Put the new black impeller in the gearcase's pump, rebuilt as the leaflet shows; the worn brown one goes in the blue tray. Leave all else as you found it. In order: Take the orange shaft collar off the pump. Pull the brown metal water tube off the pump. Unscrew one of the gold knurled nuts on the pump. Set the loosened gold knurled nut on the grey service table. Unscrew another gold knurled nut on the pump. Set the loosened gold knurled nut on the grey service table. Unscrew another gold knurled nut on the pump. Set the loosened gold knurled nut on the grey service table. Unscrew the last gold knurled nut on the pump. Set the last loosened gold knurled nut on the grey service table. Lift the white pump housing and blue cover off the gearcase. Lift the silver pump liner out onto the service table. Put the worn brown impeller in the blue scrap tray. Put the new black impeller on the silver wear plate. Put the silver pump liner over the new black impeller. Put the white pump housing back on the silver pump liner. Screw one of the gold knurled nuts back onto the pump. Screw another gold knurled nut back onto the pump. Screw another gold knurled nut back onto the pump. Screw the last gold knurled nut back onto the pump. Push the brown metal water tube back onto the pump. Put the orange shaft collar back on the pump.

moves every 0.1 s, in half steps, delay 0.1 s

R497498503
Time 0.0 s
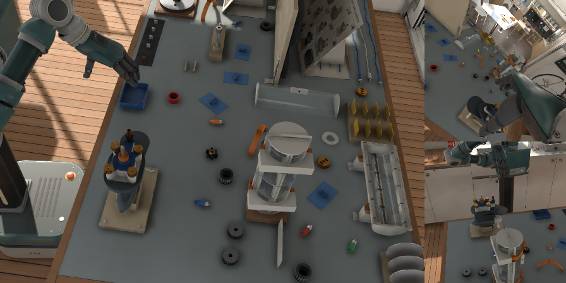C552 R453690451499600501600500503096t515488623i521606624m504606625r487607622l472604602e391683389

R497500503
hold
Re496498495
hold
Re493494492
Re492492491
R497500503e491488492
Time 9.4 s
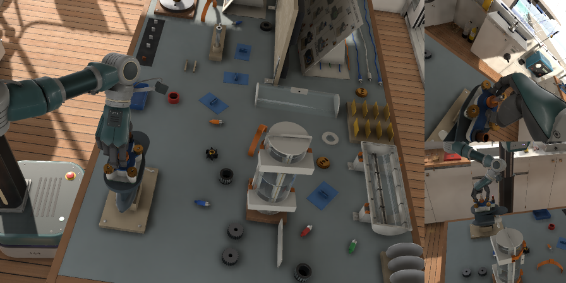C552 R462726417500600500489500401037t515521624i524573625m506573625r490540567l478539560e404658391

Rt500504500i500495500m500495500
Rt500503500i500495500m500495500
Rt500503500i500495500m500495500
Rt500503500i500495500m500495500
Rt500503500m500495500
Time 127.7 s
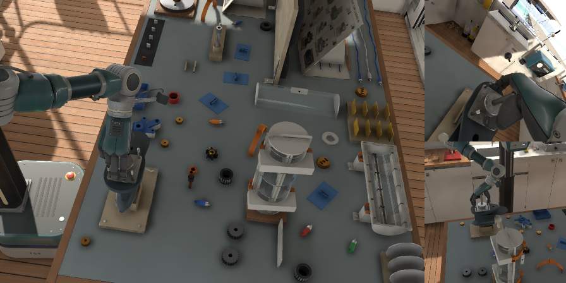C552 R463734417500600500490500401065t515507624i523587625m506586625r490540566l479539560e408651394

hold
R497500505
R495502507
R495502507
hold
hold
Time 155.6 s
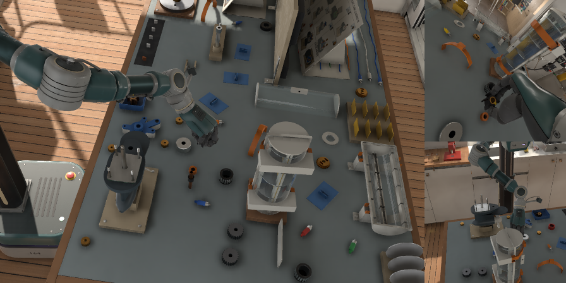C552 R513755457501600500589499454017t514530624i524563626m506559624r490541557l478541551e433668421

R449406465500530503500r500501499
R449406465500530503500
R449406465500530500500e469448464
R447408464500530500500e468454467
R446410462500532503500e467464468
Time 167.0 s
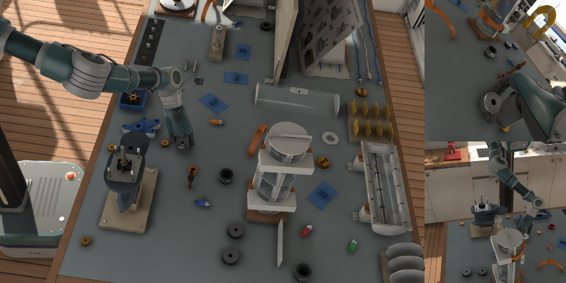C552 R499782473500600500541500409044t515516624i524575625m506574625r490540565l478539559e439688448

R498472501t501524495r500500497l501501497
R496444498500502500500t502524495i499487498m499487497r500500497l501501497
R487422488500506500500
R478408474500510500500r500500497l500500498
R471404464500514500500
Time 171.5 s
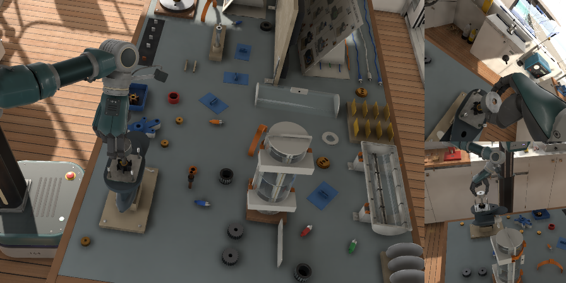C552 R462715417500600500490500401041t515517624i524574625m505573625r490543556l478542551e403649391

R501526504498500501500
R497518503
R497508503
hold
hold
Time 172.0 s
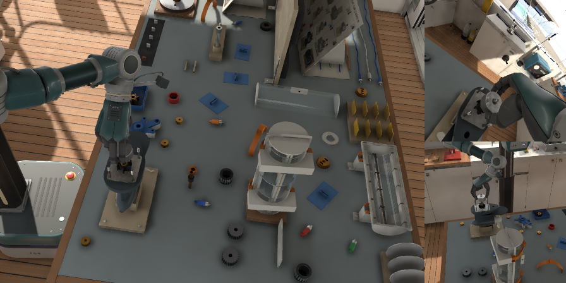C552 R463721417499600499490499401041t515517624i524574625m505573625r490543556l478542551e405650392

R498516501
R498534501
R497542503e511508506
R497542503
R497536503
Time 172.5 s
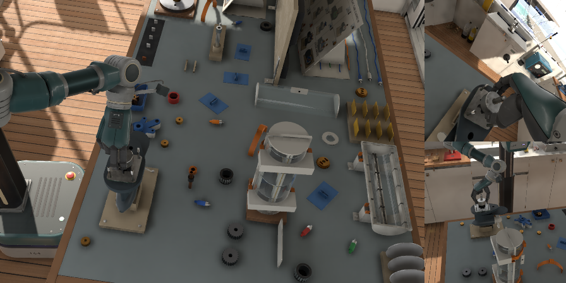C552 R463728417499600499490499401041t515517624i524574625m505573625r490543556l478542551e406652393

R496530501
R498522501
R498516501t501525494m501489497
hold
hold
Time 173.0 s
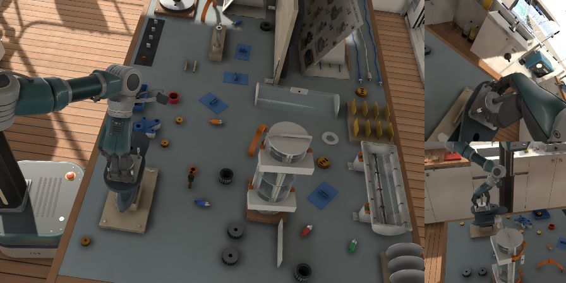C552 R463735417500600499490499401041t515517624i523574625m506573625r490543556l478542551e408654394

hold
R497504503t500513498i499494499m500495499
Rt500501500i500500501m500499500
Rt500499500i500501500m500501500
Rt500499500i500501500m500501500
Rt500499500i500502500m500502500
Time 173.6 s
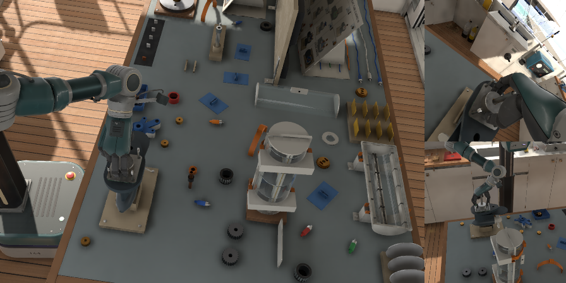C552 R463735417500600499490499401045t515515624i524575626m506574625r490543556l478542551e408655394

Rt500498500i500503500m500503500
Rt500493500i500508500m500509500r500498504l500499503
Rt500491500i500511500m500512500
Rr500498507l501498506
Rt500497500l500499503
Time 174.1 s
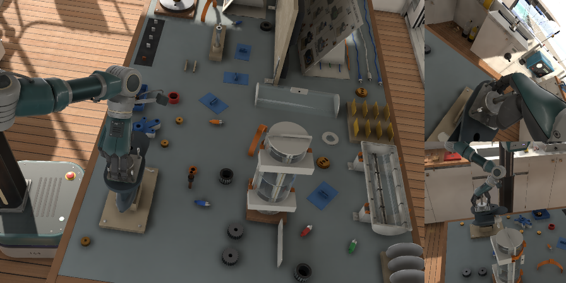C552 R463735417499600499490499401060t515509624i524583626m506583625r490541559l478541553e408655394

Rr500500504l500500503
Rr500500502l500500502
Rr500500502
Rr500500502
R498486501l501500501
R498462501
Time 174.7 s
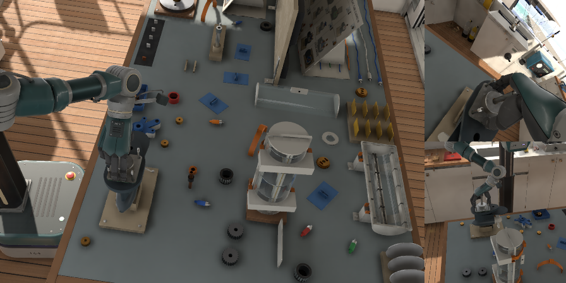C552 R463735417499600499490499401067t515506624i524588626m506588625r490540565l478540558e408655394

R497444503
R497436503l500499501
R497434503
R497436503
R498436510
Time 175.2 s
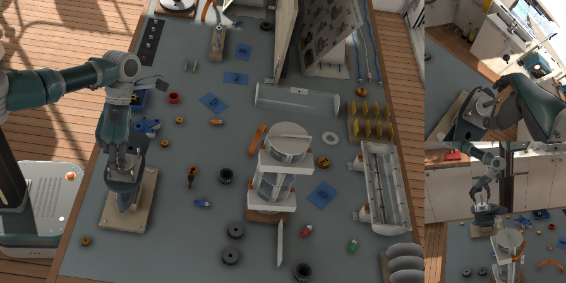C552 R462721417500600499490499400067t515506624i524588626m506588625r490541566l478539559e405650392

R498432523500498500500
R499446548500492500500e515472514
R499474581500484500500e535474528
R500498601500480500500e551470543
R501510605500480500500e556470552
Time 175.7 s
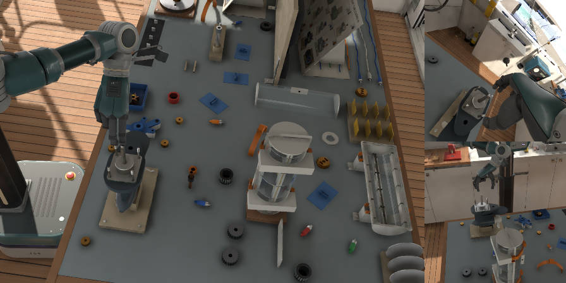C552 R462708427500600499496499400067t515506624i524588626m506588625r490541566l478539560e408644395

R500522601500478500500e555488551
R498540592500478500500e555508551
R497558582500478500500
R499572572500478500500
R500580567503478500500
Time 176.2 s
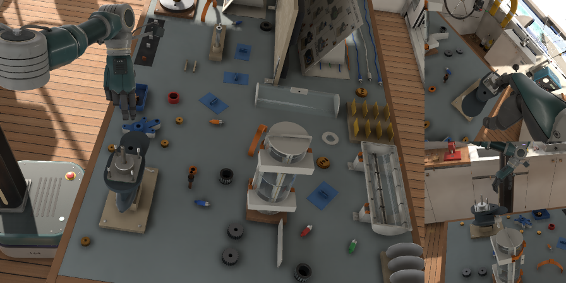C552 R463717452500600498516498401067t515506624i524588626m506588625r490541566l478539560e423642409

R498584562503478500500
R499584559502478499500
R499584559499480498500
R499584559500480500500
R499584559502480499500
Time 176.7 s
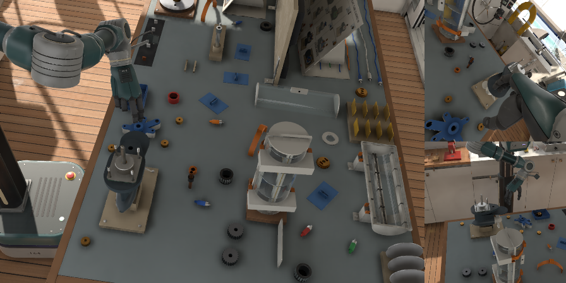C552 R463739469500600499536499407067t515506624i524588626m506588625r490541566l478539560e435654423

R497584558502480499500
R499584557500480500500
R500578543500484500500
R498566523
R498544507
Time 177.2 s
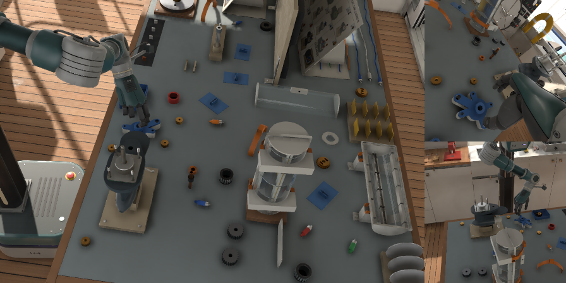C552 R463763484499600499551500414067t515506624i524588626m506588625r490541566l478539560e441669438

R497518500
hold
hold
hold
hold
R495520504500498500500
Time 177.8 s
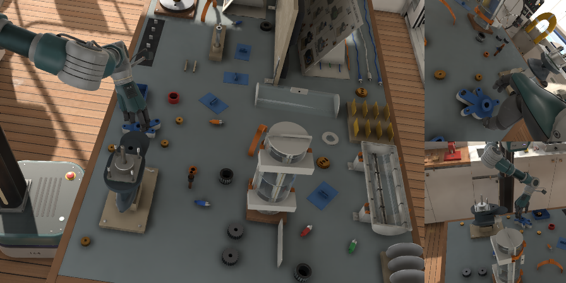C552 R462768484500600500552500414067t515506624i524588626m506588625r490541566l478539560e440673440

R492542507502496499500
R494550505
R497546503
R498538501
R498526501
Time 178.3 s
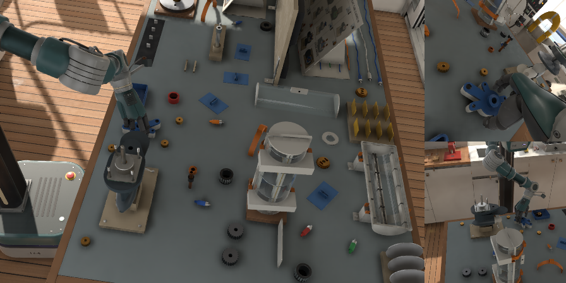C552 R462778485500600501553501415067t515506624i524588626m506588625r490541566l478539560e440679442

R497514503
hold
R498498501
hold
hold
hold
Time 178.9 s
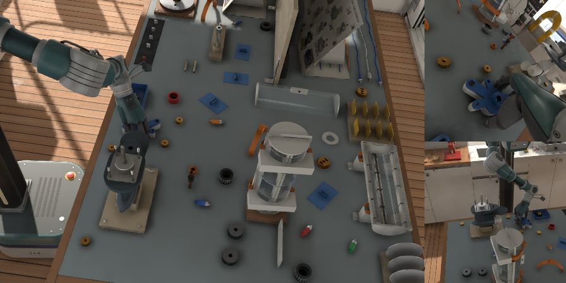C552 R462782485500600501553501415067t515506624i524588626m506588625r490541566l478539560e440681443

hold
hold
R500498500
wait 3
Rt500505500i500496500m500495500
hold
Rt500505500m500495500
Rt500505500i500496500m500495500
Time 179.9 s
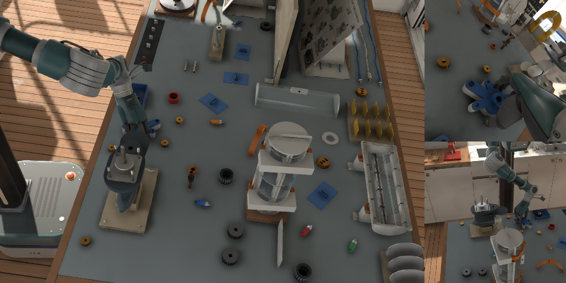C552 R462782485500600501553501415061t515509624i524585626m506584625r490541566l478539560e440681443

Ri500496500m500495500
Rt500499500i500496500m500499500
Rt500501500i500500499
Rt501513499i500495499m500494499r500500499l501501499
Rt502526496i499490499m500488498r500500497l501500497
Rt503533493i499485498m500485496l501500497
Rt502531493m500485496r500500497l501500497
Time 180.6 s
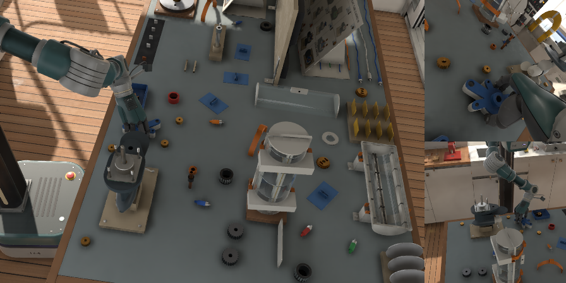C552 R462782485500600501553501415053t515513624i524581625m506580625r490541564l479539558e440681443

Rt502532493i498483498m500482496r500500497l501500497
R498484501
R498456501r500500497l500500498
R499426496499496498500
R497404487498488501500t502533492m500484495r500501497l500501498
R496392477498480501500
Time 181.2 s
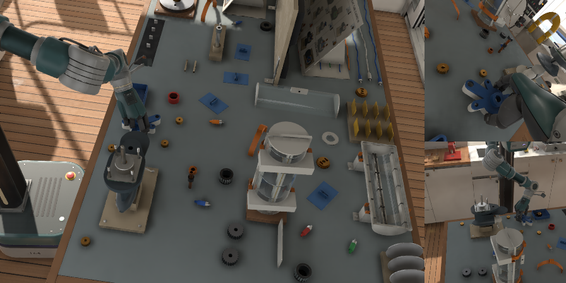C552 R462773484500600500554500416052t515513624i524580625m506579625r490540560l479539554e440676440

R496390471498478501500
R496392471500476500500r500501498l500501499
R496392471500476500500
R496392471498476501500
R498392470498476501500r499501499l500501499
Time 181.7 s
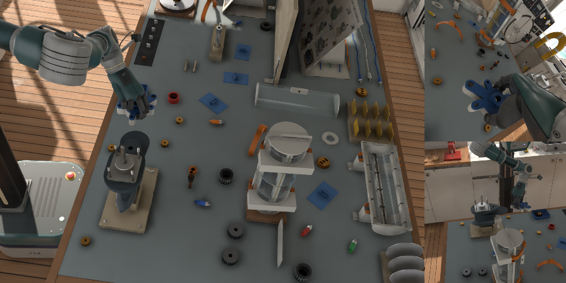C552 R462744476501600500571500429052t515513624i524580626m506580625r490542557l479541552e435653424

R499390472498474501500
R498390470501476502500
R496398461501474502500
R497408444500472500500
R497428426500472500500
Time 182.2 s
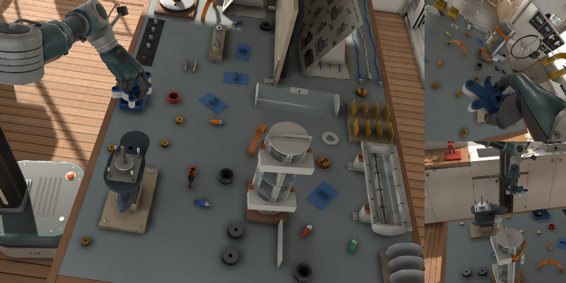C552 R462715467500600500586500448052t515513624i524580626m506580625r490542556l478542551e418637405

R498454409498472501500
R499478398498472501500e375566417
R499492392500474500500
R496500389500474500500
R498498391500474500500
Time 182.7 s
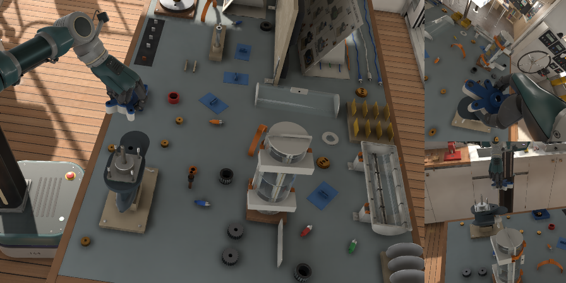C552 R462704441500600501596500472052t515513624i524580626m506580625r490542556l478542551e386647383

R497512405497478500500
R498536428497482500500
R499552456500488500500
R497556481
R496542498
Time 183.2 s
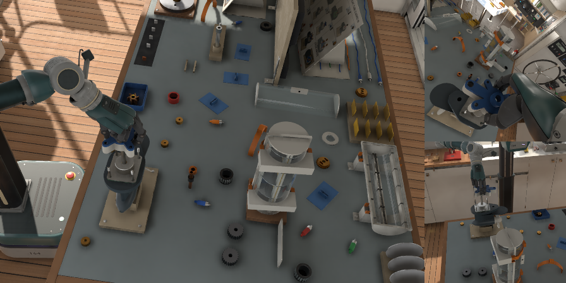C552 R463711418500600500600500490052t515513624i524580626m506580625r490542556l478542551e367660379

R495518504
R498502504
hold
hold
R499498498505500496500
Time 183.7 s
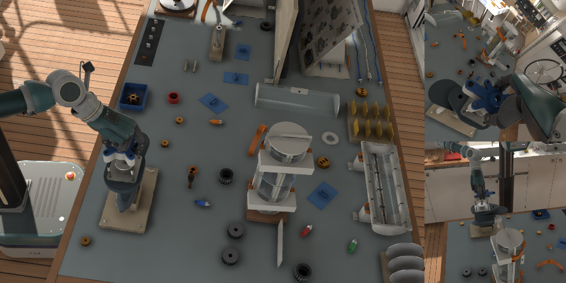C552 R463717417500600500600500490052t515513624i524580626m506580625r490542556l478542551e366660379

R499502496510500494500
R497514497509500495500
R497524500
R498528501
R498526504
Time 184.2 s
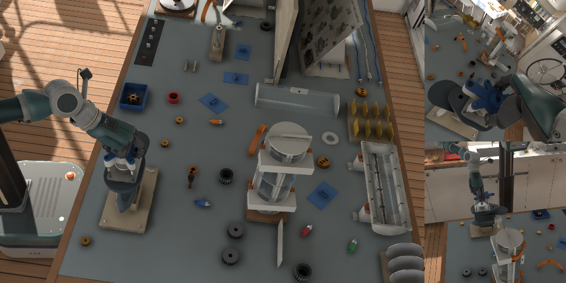C552 R463720416503600506599498490052t515513624i524580626m506580625r490542556l478542551e364662378

R497520503
R497514503
hold
hold
hold
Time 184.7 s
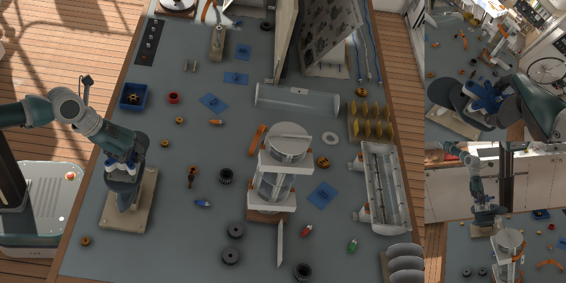C552 R463725417503600506599498490052t515513624i524580626m506579625r490542556l478542551e365661378

hold
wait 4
R498512504
R498528504
R497536503
R496534501
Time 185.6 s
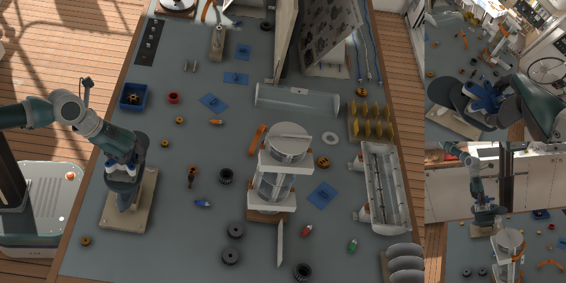C552 R463728417503600506599498490052t515513624i524580626m506579625r490542556l478542551e366661379

R497526503
R497518503
R497508503
hold
hold
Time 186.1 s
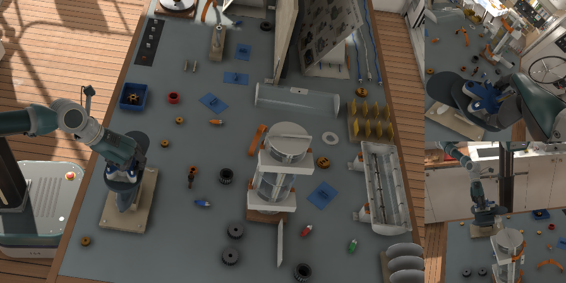C552 R463734417503600506599497490052t515513624i524580626m506579625r490542556l478542551e368661379

R497506503t500517497i500492499m500492498
Rt500501500i500500501m500499500
Rt500499500i500501500m500501500
Rt500499500i500502500m500502500
Rt500499500i500502499m500502500
Rt500498500i500503500m500503500
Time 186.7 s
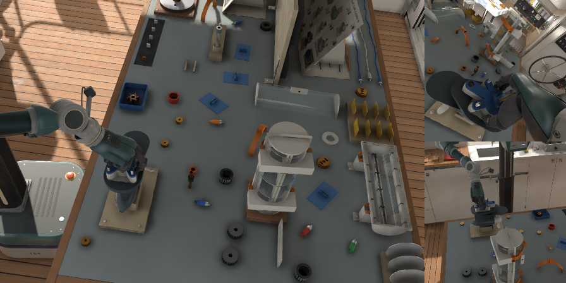C552 R463735417503600506599498490057t514510624i524582626m506582625r490542556l478542551e368661379

Rt501494500i500506500m500506500r500500503l500499503
Rt501496500i500503500m500504500r500499504
R498498501t500498500r500498507l501498506
Rt500501500l500499503
Rr500500504l500500503
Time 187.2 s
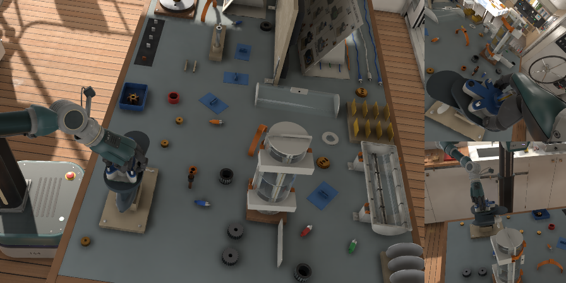C552 R463735417503600506599498490066t515506624i524586625m506587625r490541562l478540555e368661379

Rr500500502l500500502
R497484503r500500502
R498458504r500500502
R498440504l501500501
R498432504r500500501
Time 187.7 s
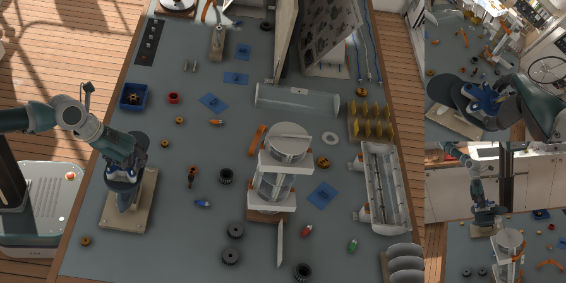C552 R463729417503600506599497490065t515507624i524586625m506587625r490541565l478540558e366661379

R497432503
R498432501l500499501
R491442523500512500500
R476460561500536500500
R465478588498556501500
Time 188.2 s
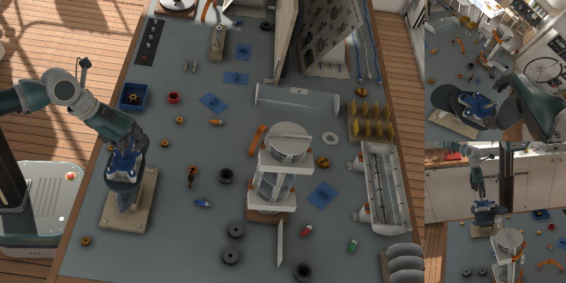C552 R462713420503600506599498483065t515507624i524586625m506587625r490540566l478539559e364661378

R462492602498564501500
R460502606498570501500
R459514605498574501500
R464534595497578503500
R469560583497580503500e664498601
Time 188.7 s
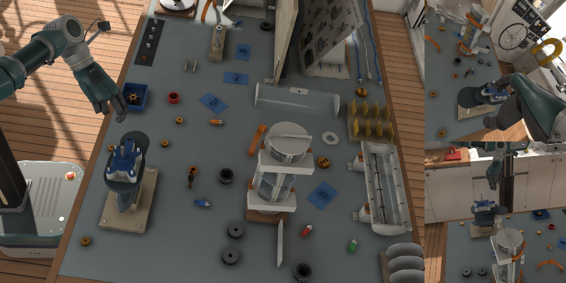C552 R451713446505600502570498428065t515507624i524586625m506587625r490540566l478539560e394651386

R474582565498580501500e636502607
R480596544498574501500e600516594
R485602532500570503500e569550573
R485606529501570502500
R485606529503568500500
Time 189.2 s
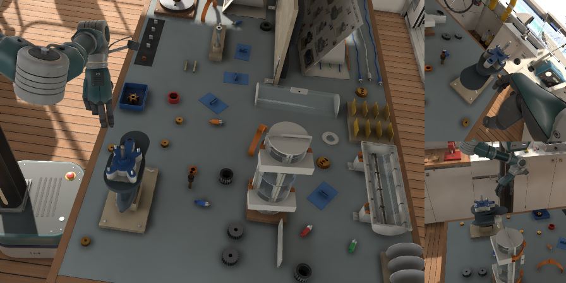C552 R446737460502600499506499400065t515507624i524586625m506587625r490540566l478539560e427655412

R487606530503566500500
R488604529503566500500e513574536
R490604528503564500500e506574534
R491594521503550500500e501564528
R494576511502524499500
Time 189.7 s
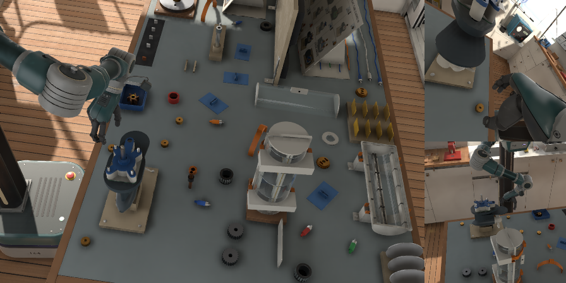C552 R442766467500600499447499415065t515507624i524586625m506587625r490540566l478539560e433677424

R495550504502506499500
R497520503
R498502501
hold
hold
hold
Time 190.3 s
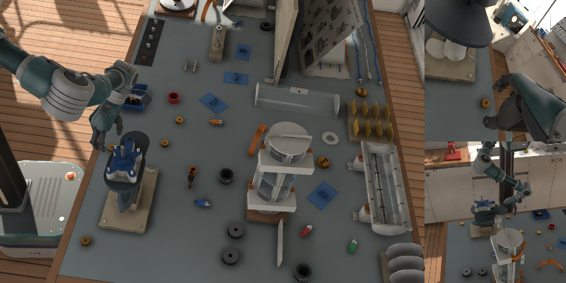C552 R442775468500600500442500419065t515507624i524586625m506587625r490540566l478539560e433684427

hold
R498500501
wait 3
R500520500t500506500i500495500m500495500
R502540496t500512500i500489500m500489500
R500540497t500512500i500488500m500488500
R500528500t500503500i500499500m500499500
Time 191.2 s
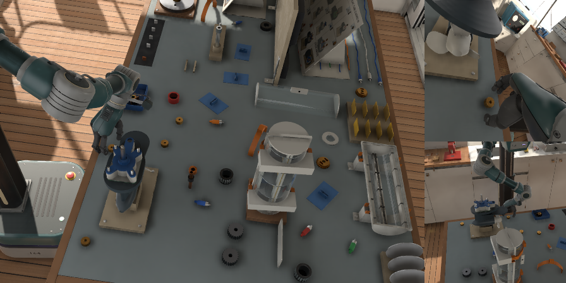C552 R442781467500600500441500419049t515515624i524579626m506579625r490540566l478539560e432686428

R498514501t501512498i499495499m500495499r500500498l501501498
Rt500502500i500497500m500496500r501500500l501500500
Rt500502500m500496500
R498500501t500505500i500497500m500498500
Rt501517496i499491498m500492498r499500497l500501498
Rt502525493i499487497m500489496l500500497
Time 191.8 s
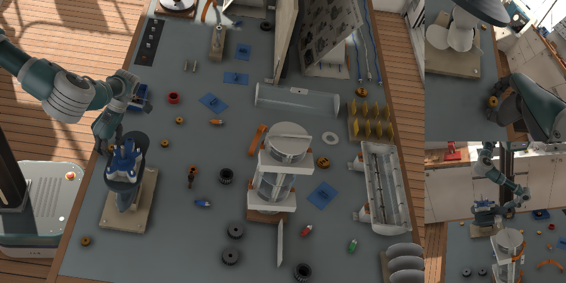C552 R442783467500600500441500419035t516522624i524572625m506573625r491540566l479539559e432688429

Rt501519495m500490498l501500497
Rt500509498i499493499m500494499r500500497l501500498
R498494501t500507498l501501498
R498470501t501509498i499492499m500494499r500500497l500500498
R500442500500502500500t501511497m500494498r500500497l500500498
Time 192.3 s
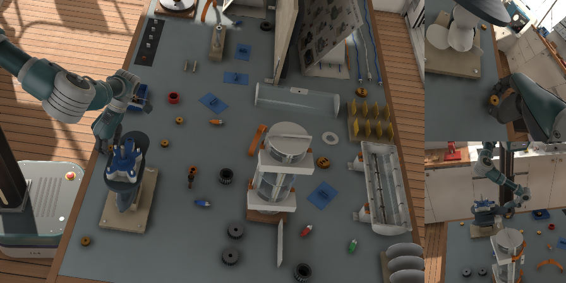C552 R443783467500600500442500419019t516533622i523566625m506567624r490540561l479540555e432688429

R502416487500506500500
R506400473500510500500t502513496i499493498m500493498r500501497l500501498
R510396465500514500500
R511398461498516501500
R513398460498516501500r500501499l500501499e479438455
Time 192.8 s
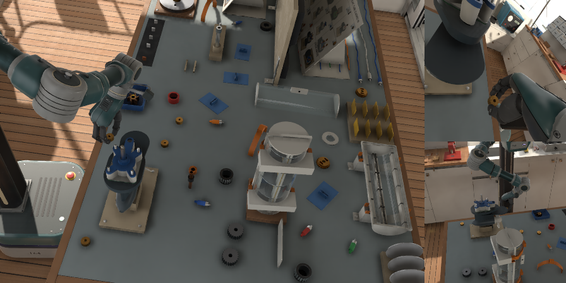C552 R444761462500600500436500423018t516532623i524565625m506566624r490541558l479540552e430676418

R513396460500516500500e481426463
R510396460500516500500
R511398458500516500500r500501499l500501499
R514406448498518501500e472416474
R519418436498518501500e470414478
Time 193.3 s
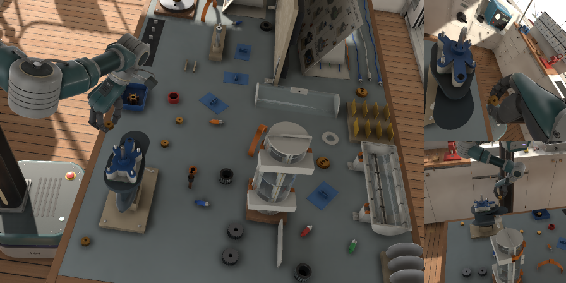C552 R448733450500600500426501433018t516532623i524565625m506566624r490542557l478542551e423659407

R526444420499518498500e465458472
R528476410500516500500e464494468
R522504425498512501500
R513518454
R504514483499502498500
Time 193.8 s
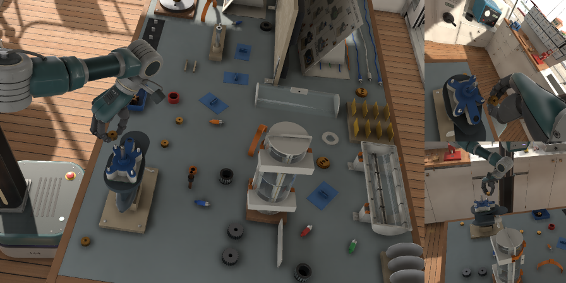C552 R455722429500600501417500445018t516532623i524565625m506566624r490542556l478542551e415648400

hold
hold
hold
R500500506
R501500510
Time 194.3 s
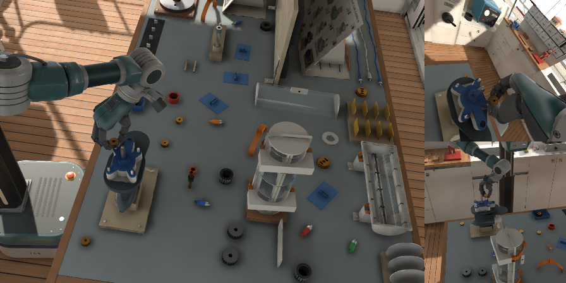C552 R456724427500600500416500446018t516532623i524565625m506566624r490542556l478542551e414649399

hold
hold
hold
hold
hold
R497504503
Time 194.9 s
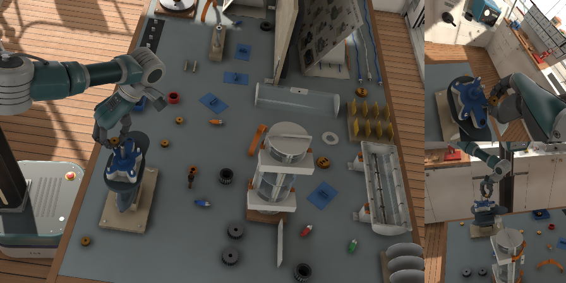C552 R456724427500600500416500446018t516532623i524565625m506566624r490542556l478542551e415649400

R497512503
R497514503
R497512503
hold
hold
